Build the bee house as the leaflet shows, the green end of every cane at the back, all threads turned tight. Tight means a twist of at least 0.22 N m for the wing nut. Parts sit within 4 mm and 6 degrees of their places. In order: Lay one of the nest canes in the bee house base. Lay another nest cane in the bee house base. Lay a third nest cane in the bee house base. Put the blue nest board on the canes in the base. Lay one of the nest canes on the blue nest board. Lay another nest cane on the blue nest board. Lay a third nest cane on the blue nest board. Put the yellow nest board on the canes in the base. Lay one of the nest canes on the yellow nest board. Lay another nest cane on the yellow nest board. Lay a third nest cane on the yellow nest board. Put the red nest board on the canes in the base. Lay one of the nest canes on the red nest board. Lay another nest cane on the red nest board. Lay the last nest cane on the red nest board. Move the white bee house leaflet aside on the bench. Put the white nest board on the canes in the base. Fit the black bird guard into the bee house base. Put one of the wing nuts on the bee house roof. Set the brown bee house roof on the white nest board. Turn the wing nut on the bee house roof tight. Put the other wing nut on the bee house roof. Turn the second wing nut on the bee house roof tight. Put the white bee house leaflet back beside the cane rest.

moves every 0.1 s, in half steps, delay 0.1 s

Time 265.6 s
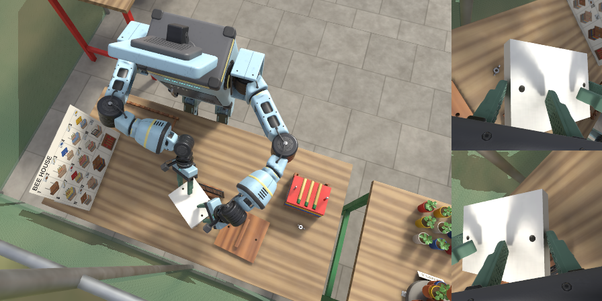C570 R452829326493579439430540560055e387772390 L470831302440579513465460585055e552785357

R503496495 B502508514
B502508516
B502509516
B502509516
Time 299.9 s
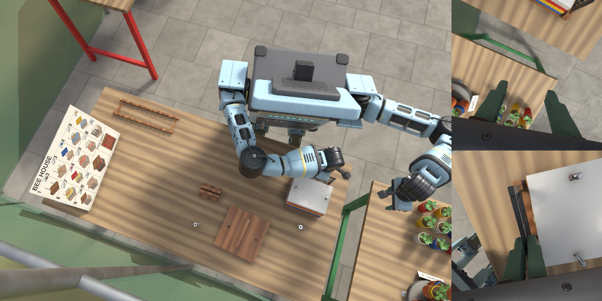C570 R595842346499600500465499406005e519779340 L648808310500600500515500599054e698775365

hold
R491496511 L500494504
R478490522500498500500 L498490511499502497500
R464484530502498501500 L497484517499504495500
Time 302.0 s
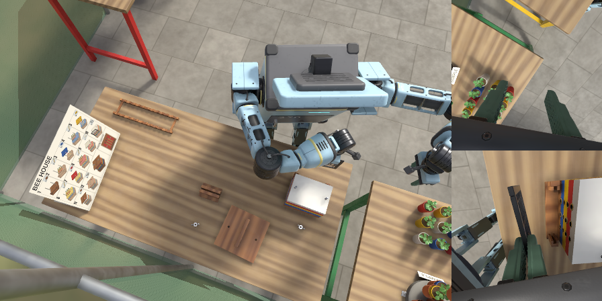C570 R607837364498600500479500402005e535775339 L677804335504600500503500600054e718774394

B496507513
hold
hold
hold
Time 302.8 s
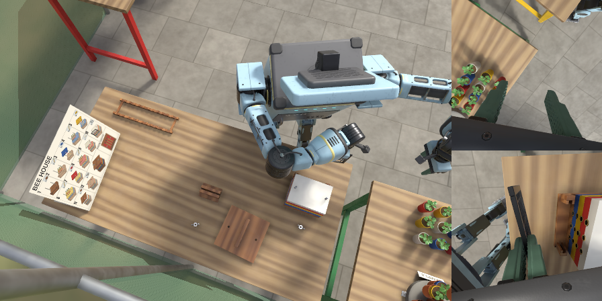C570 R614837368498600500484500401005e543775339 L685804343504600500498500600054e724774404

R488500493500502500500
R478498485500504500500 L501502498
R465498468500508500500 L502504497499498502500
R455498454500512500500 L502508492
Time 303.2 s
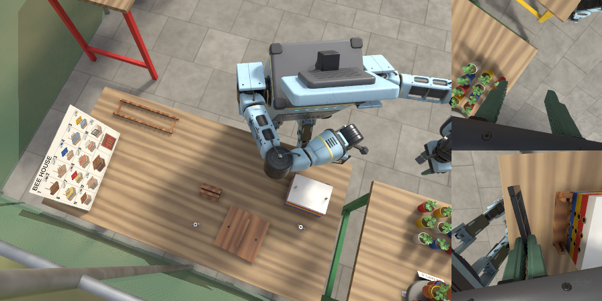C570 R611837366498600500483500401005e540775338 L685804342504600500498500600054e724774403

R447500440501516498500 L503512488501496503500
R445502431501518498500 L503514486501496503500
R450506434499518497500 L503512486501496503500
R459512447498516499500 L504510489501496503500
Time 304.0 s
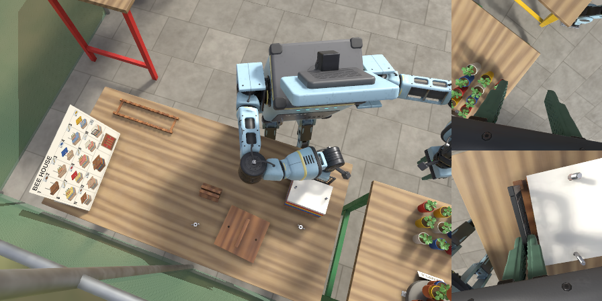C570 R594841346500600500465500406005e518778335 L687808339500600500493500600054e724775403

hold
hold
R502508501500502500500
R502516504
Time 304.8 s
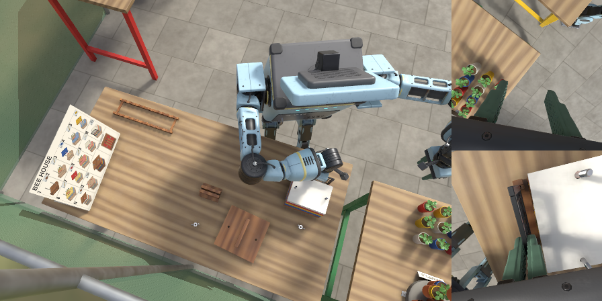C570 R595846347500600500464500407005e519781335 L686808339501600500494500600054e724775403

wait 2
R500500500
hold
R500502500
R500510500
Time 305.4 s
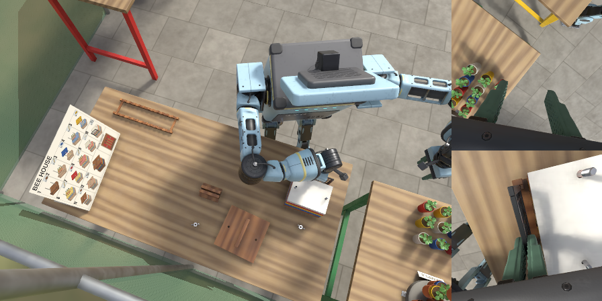C570 R595847347500600500464500407005e519782335 L687808339501600500494500600054e724775403

R500520500
R500530500
R500538500
R500534500
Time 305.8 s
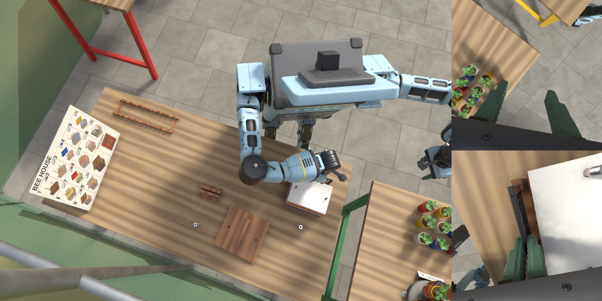C570 R595852347500600500464500407005e519784334 L687808339501600500494500600054e724775403

R500524500
R500512500
hold
hold
R500502500500500500510 L500502500500500500491
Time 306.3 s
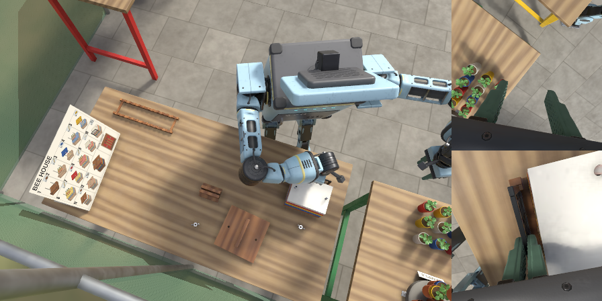C570 R595857347500600500464500407005e520787334 L686808339501600500494500600054e724775403

R500502500500500500508
hold
L500498500
R500498500
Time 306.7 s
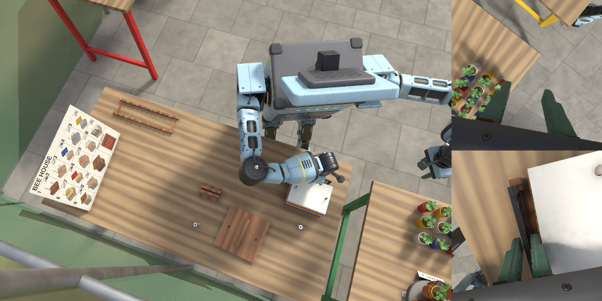C570 R595857346500600500464500407013e520787334 L686808339501600500494500600045e724775403

R500488500
R500472500
R498450499 L497502498500498500500
R491436499e487458502 L487508495500494500500
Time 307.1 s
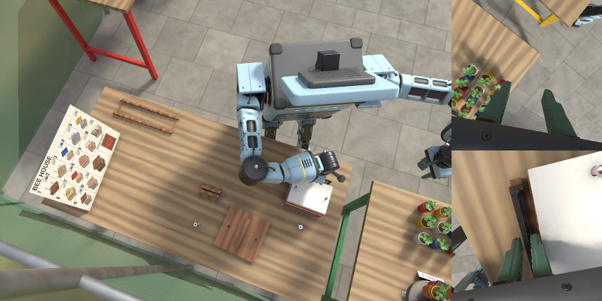C570 R595854347500600500464500407013e519786334 L687808339501600500494500600045e724775403

R467448497500496500500 L458522485501482503500
R445468496500492500500 L427536474500470504500
R432482493500490500500 L414542469500466504500
R432488493502490501500 L412542468499464506500e475492444
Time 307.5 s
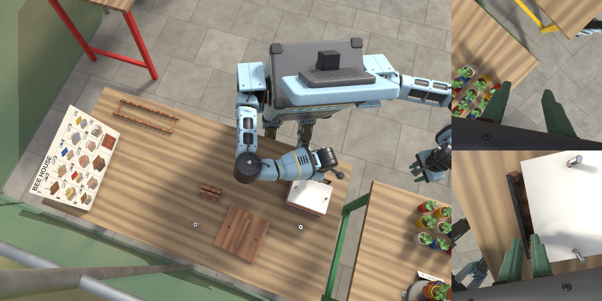C570 R588843346500600500467500406013e512779335 L678813335499600500480500598045e722774397

R434490494502492501500 L415542467499464506500e469490441
R436492495500492500500 L418540467498466503500e466492439
R437492494500490500500 L420540463498466503500
R437494494502490501500 L420540459499468502500
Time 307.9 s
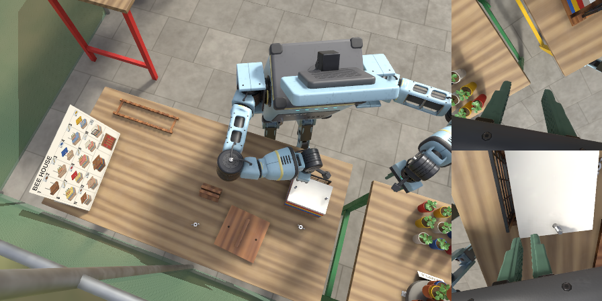C570 R573841345500600500473500404013e496777338 L659822328496600498455500589045e715773384

R440492496500492500500 L420538454499470502500
R443494495500492500500 L423538453500472500500
R448494493499492502500 L434534455501478498500
R457494494499494502500 L443528458503482499500e447498451
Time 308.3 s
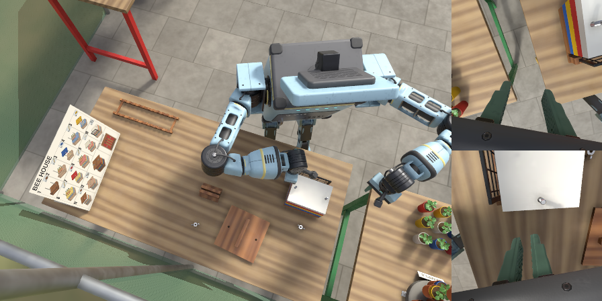C570 R560839343501600500480500402013e482778343 L641831318497600497435500576045e703774368

R470496496500496500500 L461520468500486500500e458498464
R480498498e481494512 L475510479500492500500
R491498499 L489506491
hold
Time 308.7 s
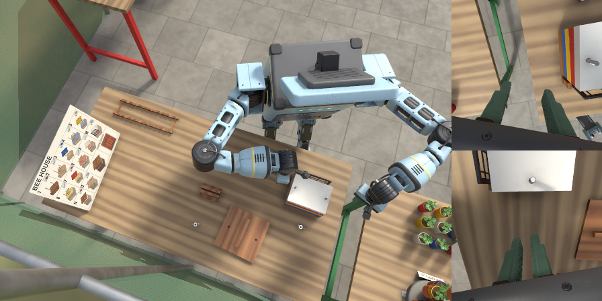C570 R552838342500600500484500401013e475777347 L632836311498600499428499569045e694774360

R500502500502498501500
hold
R500500500500500500500
hold
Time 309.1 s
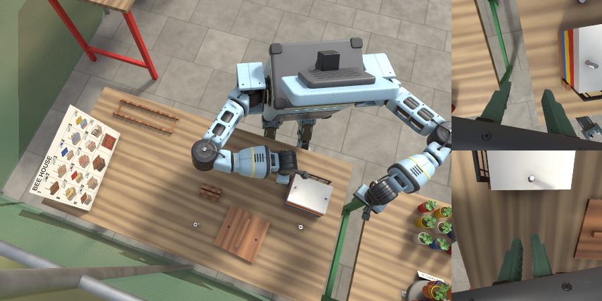C570 R552838342500600500484500401013e475777347 L631836311498600498428499569045e693774359

B502495500
B506487501
B509479502
B511474503
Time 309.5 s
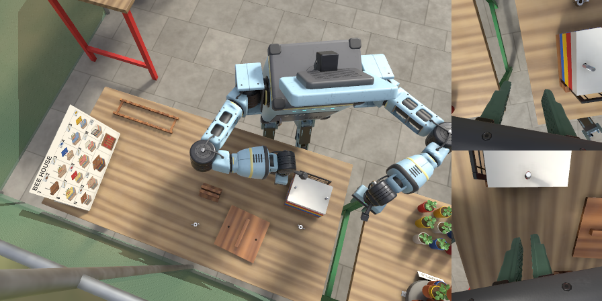C570 R549838341500600500484500401013e473777346 L629836310497600498428499569045e691774358

B512472503
B511475502
B508481501
B504489501
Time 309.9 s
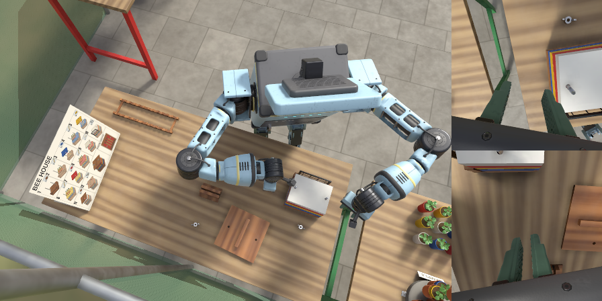C570 R537838334500600500485500401013e460777338 L616836303498600498427499568045e679774353

hold
hold
hold
hold
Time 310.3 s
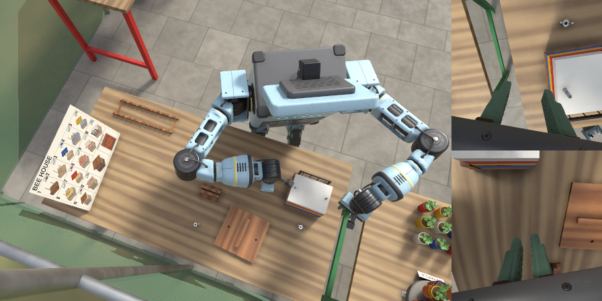C570 R537838334500600500485500401013e459777338 L617836304498600498427499568045e678774352

L497500498
hold
hold
hold
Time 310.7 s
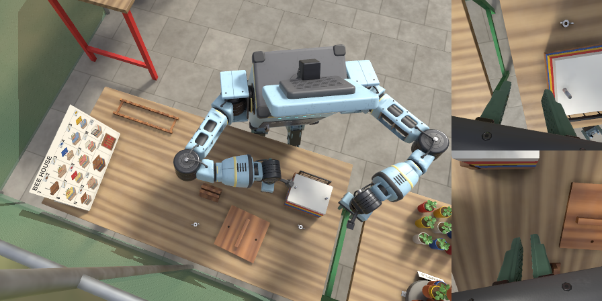C570 R537838334500600500485500401013e460777338 L616836303498600498427499568045e678774352

R494500499 L491504492500496500500
R483498497500498500500 L478508483498492499500
R468496495500494500500 L461520471501488498500
R455494495500492500500 L447532463504482498500
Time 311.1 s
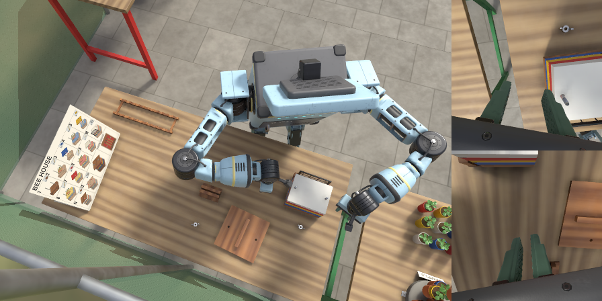C570 R533838333500600500487500401013e456777340 L612838300498600498423500564045e673775349

R442492492500492500500 L435548465504474498500
R432492491500490500500 L430558469501468498500
R424492491500490500500 L432568482501462498500
R423490490500490500500 L434574494500458500500
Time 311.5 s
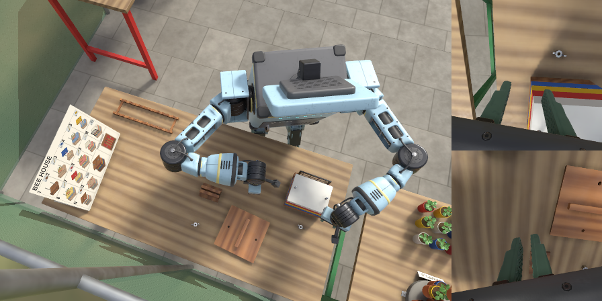C570 R521836331500600500494500400013e447778347 L599848293500600500412500548045e661779342

R423490490500488500500e446502561 L439578506500458500500
R424492491500488500500e451502562 L444580514499458502500
R429492491500490500500e461506556 L450574515499460502500
R438492492502490501500e468504548 L457564515500464500500
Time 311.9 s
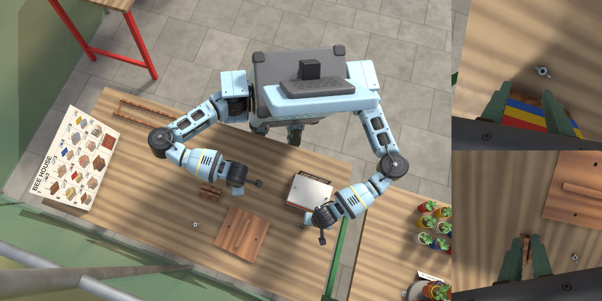C570 R504834329501600500502500400013e434779361 L586866295500600500401500517045e649788337

R456492493e478504534 L469546510500474500500
R472498496500496500500 L480532507500484500500
R487500499 L492514502
L497504501
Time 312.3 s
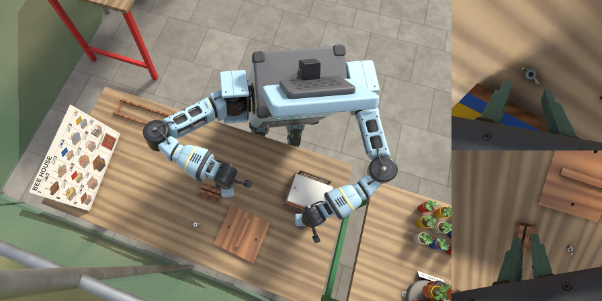C570 R494833328501600500507500400013e429781370 L579875297500600500400500500045e641795336

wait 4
R501500498
hold
hold
hold
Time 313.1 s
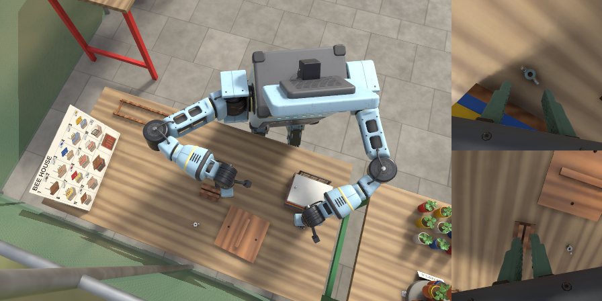C570 R495833328501600500507500400013e429781369 L579875297500600500400500500045e641795336

L499508495
L499520490
L497536485
L498544483
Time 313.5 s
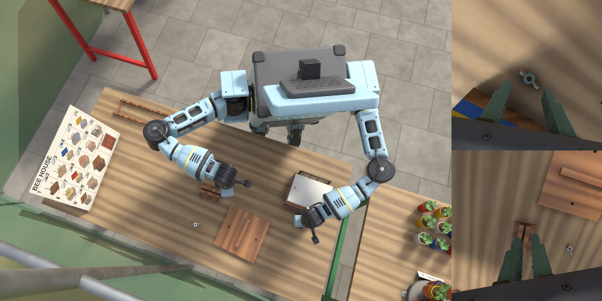C570 R495833328501600500507500400013e429781369 L579879295500600500400500500045e639798336

L499538490
L500528496
L498514499
hold
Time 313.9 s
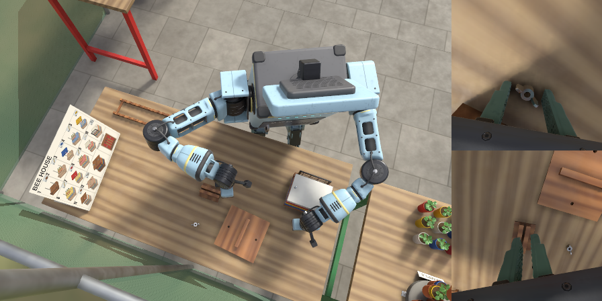C570 R495833328501600500507500400013e429781369 L579886294500600500400500500045e637802336

L500500500
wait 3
L500500500500500500460
L500500500500500500460
L500500500500500500463
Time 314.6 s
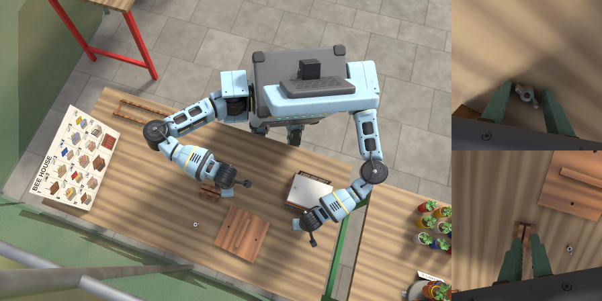C570 R495833328501600500507500400013e429781369 L579886294500600500400500500037e637802336

hold
hold
hold
L500494500
L500482500
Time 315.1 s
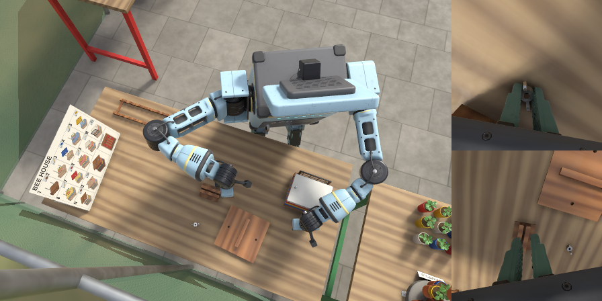C570 R495833328501600500507500400013e429781369 L579886294500600500400500500016e637802336

L500466500
L500454500
L500438500e513458498
L499420502e515448497
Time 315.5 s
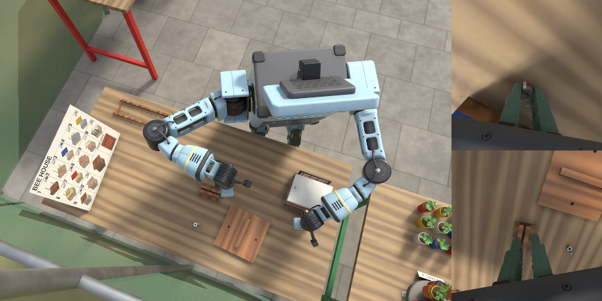C570 R495833328501600500507500400013e429781369 L579878294500600500400500500016e639795336

L499406502e514444499
L501404503
L500406500
L500418500
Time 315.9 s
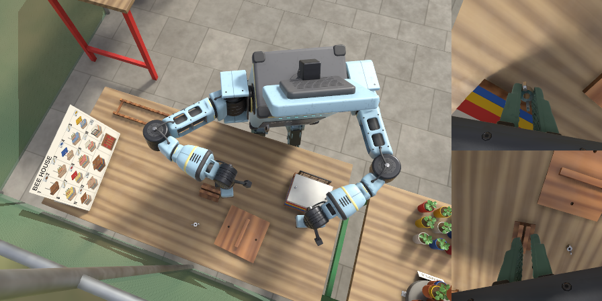C570 R495833328501600500507500400013e429781369 L579859294500600500400500500016e642786336

L500432500500502500500
L500452500
L500474500
hold
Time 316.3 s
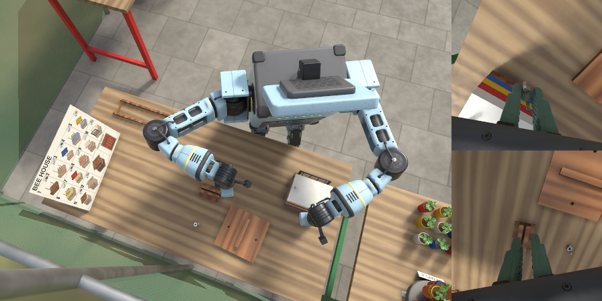C570 R495833328501600500507500400013e429781369 L579845294500600500400500501016e643778336

hold
hold
L500500500
R501500498499498502523 L500500500500498500500
R503508490501494503500 L506498497500492500500
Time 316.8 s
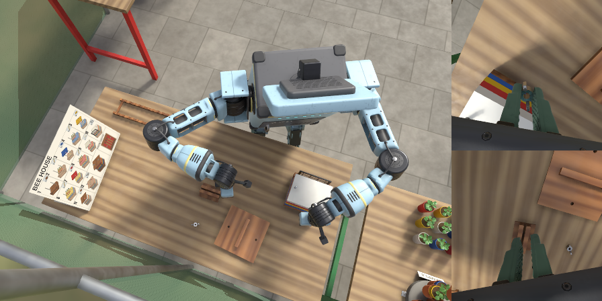C570 R495833328501600500507500400013e429781369 L579843294500600500400500501016e643778336

R507518479500486504500 L514496492500484500500
R514532464499474506500 L523492483500472500500
R520544449498462508500 L534490478502460501500
R522554437497454510500 L541488473502450501500
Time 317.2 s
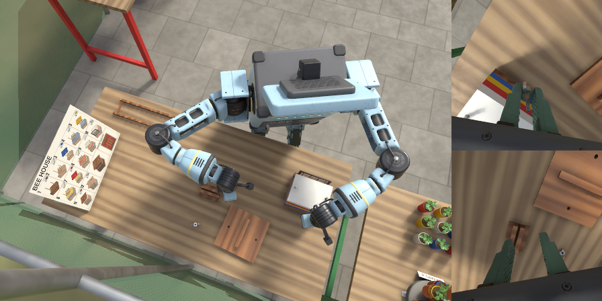C570 R497838322497600499522500402036e434782361 L583842291500600500401500484016e645777337

R526560430495448513500e547510439 L545488470500446500500
R528562426493446512500e549510443 L547486470500444500500
R527560425491446511500 L547484470500442500500
R527560425490446510500 L546482469500442500500
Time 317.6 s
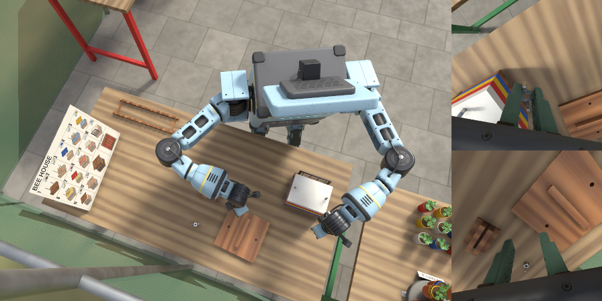C570 R502850308490599494554500416036e442784351 L591840286500600500414500450016e648776338

R528562426491448508500 L545488470500444500500
R526556430492452507500 L541488473500450500500
R523548440490458506500 L536488477500456500500
R516534456491468504500 L528492484500468500500
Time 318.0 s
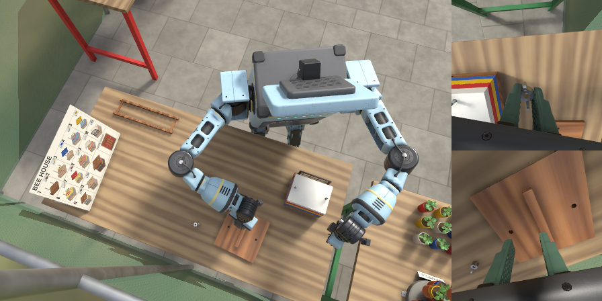C570 R508863292487598483582501443036e452789342 L601836279500600500442500419016e651775339

R511520472495480501500 L518496489500480500500
R505510487 L507498495500490500500
R502504497498498499500
R500500500
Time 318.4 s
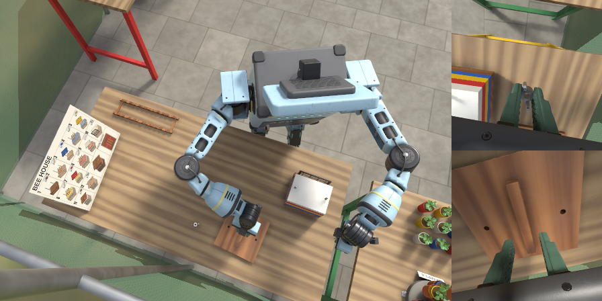C570 R511868286489597477590500457036e456792340 L606835276500600500458500409016e651775339

R499498502500500500500
R500500500
R498512499
R497526501
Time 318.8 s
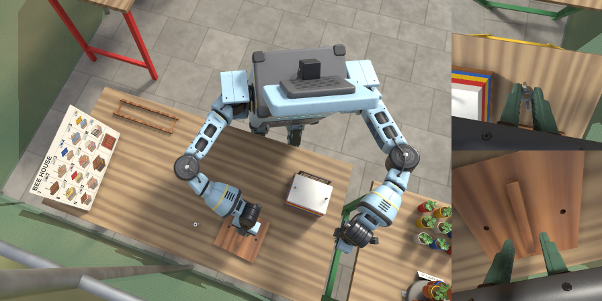C570 R511869286489597477590500457036e456793340 L605835276500600500457500409016e651775339

R497540501
R497550501500502500500
R497544501e509514496
R499530502
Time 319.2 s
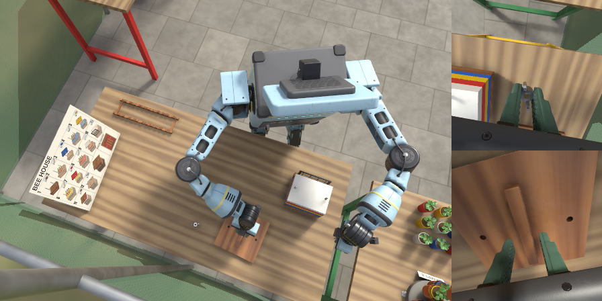C570 R511877286489597477590500457036e457796339 L605835276500600500457500410016e651775339

R502514501
hold
hold
hold
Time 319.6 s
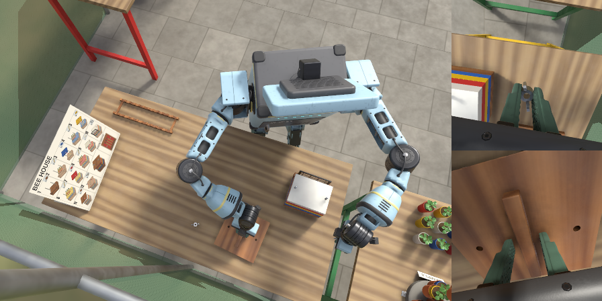C570 R511881286489597477590500457036e458797339 L605835276500600500457500410016e651775339

R498500499500500500464
hold
R500500500
hold
hold
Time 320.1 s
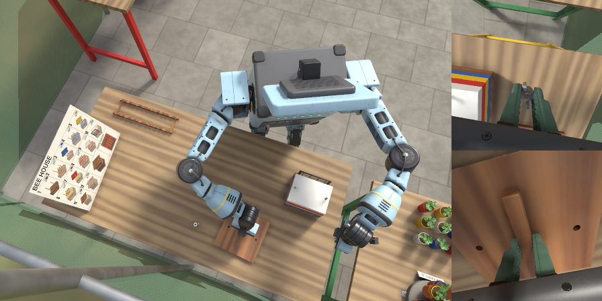C570 R510881286489597477590500457018e458797339 L605835276500600500457500410016e651775339

hold
R500492500
R500478500
R508456502501500498500
R521436507505502499500
R540422514512504495500
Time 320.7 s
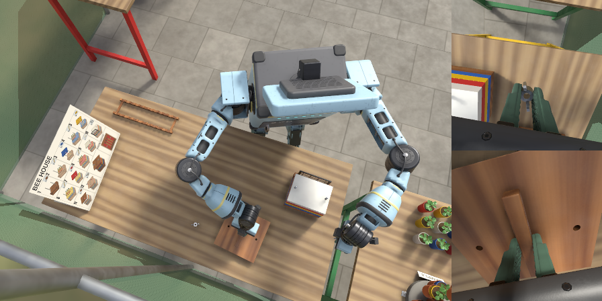C570 R511876286490597477590500457018e457795339 L605835276500600500457500410016e651775339

R563422522517506491500
R574428528519506490500
R579432531519506490500
R582434531517506491500
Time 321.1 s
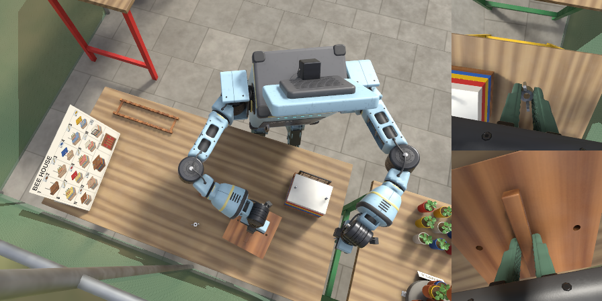C570 R525858292495599491588500452018e464788335 L605835276500600500457500410016e651775339

R582436533513504494500
R582440538507500495500e546470480
R583444541e549468482
R584450543500496500500e556472483
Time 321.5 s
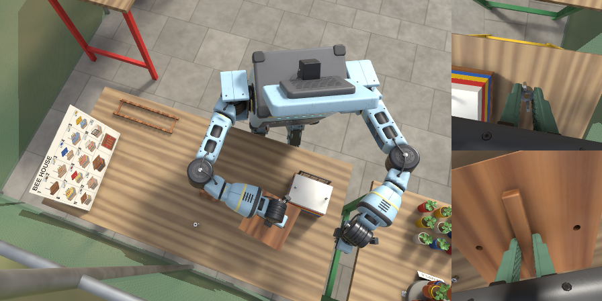C570 R541846299499600499587500451018e472783331 L605835276500600500457500410016e651775339

R584454546495492501500e562470485
R582464550490490506500e568470486
R582470550487490506500e576470488
R586474552484490507500
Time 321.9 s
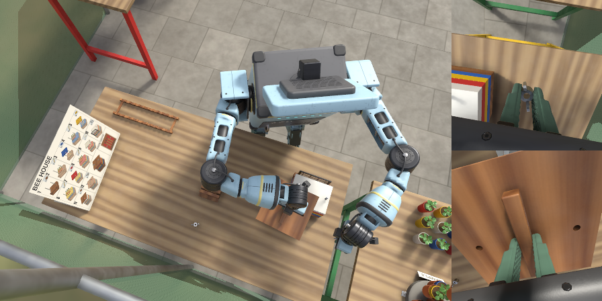C570 R562835310497600494590500456018e490775327 L605835276500600500457500410016e651775339

R587484553483490506500
R584494551483490506500
R577502547484492507500
R558510536488494505500
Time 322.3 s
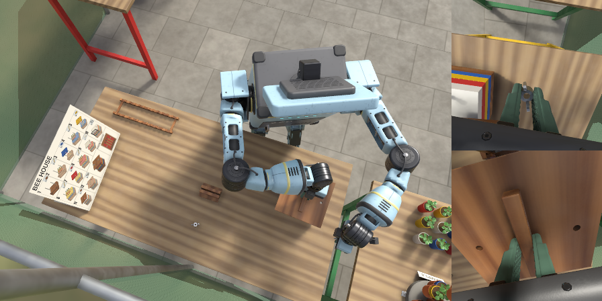C570 R581833322492598481593500463018e511771328 L605835276500600500457500410016e651775339

R530516520493496500500
R510516506
R502508501500500500500
hold
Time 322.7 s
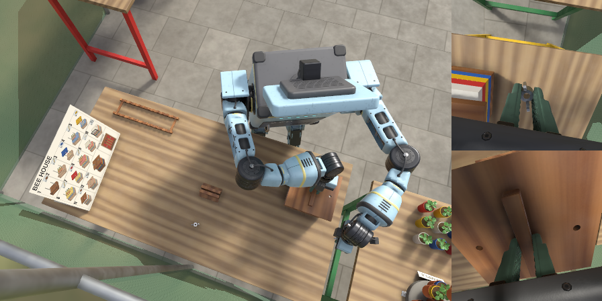C570 R587836326491597476594500465018e516772328 L606835276500600500457500410016e651775339

hold
R499508502
R496518502
R496522502 L500500500
